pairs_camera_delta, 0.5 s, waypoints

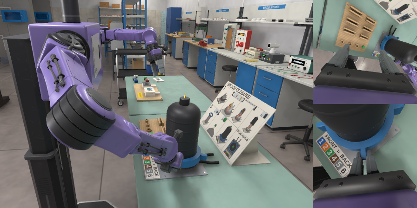R 65 243 821, 22 53 82, 92 16 -35, 14. L 13 -172 1165, 24 97 5, 37 -4 -93, 80. Base. Camera 583, 2 -93 -38

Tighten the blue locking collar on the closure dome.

R: position x=-42 y=-11 z=+30 rotation rx=-0.3 ry=+26.0 rz=+10.9 grip=-13 | L: position x=+1 y=+0 z=+0 | base forward=+0 left=+0 turn_left=+0.0
